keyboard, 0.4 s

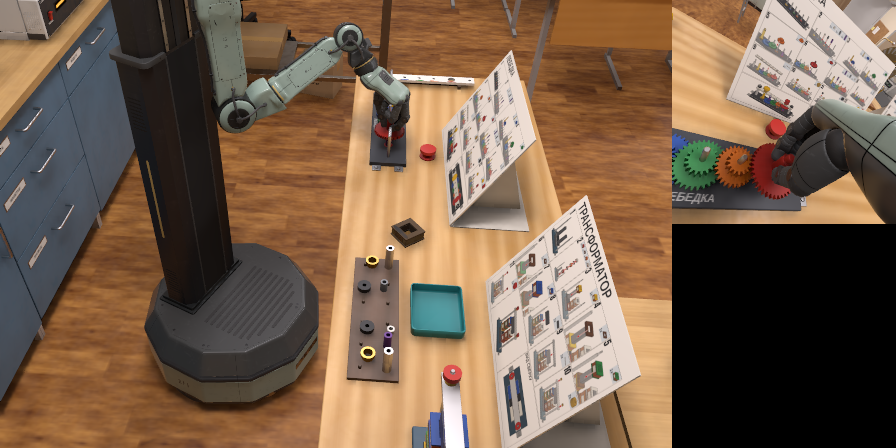R 164 966 1513, 1 100 0, 90 0 -43, 7, tips 18 42 148, 31 67 150, 8 68 150, -14 52 67. Base. Camera 1053, 1 66 75, 100 -2 0

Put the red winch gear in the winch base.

> f5 e2 x7 thumb 1 0 0
